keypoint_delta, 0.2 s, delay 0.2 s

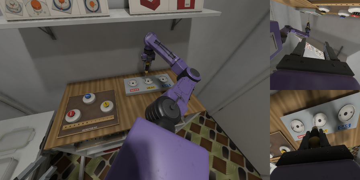R 98 436 629, 0 100 1, 99 0 11, 30. L -344 453 10, 46 6 89, -89 0 46, 60. Base. Head -62 49. Camera 647, 0 75 66, 100 0 0

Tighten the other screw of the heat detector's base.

R501502502510500508491500487 L500500501 B500500500
